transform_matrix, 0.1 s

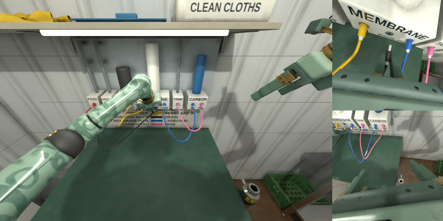R 426 -307 486, 52 20 -83, 34 -94 -1, 110. L 635 62 292, 51 -16 -85, -1 -98 18, 13. Base. Head 0 33. Camera 129 0 619, 84 0 -55, 0 -100 0
right matrix: 0.786 0.339 0.517 0.426 0.277 -0.941 0.196 -0.307 0.553 -0.011 -0.833 0.486; gripper: 0.110
left matrix: 0.860 -0.005 0.511 0.635 0.087 -0.984 -0.156 0.062 0.503 0.179 -0.845 0.292; gripper: 0.013
base: 0.000 0.000 0.000
head: 0.000 0.577

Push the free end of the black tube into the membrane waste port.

right matrix: 0.785 0.339 0.518 0.426 0.277 -0.941 0.196 -0.307 0.554 -0.011 -0.833 0.486
left matrix: 0.856 -0.007 0.518 0.639 0.087 -0.984 -0.156 0.065 0.510 0.178 -0.841 0.294; gripper: 0.000
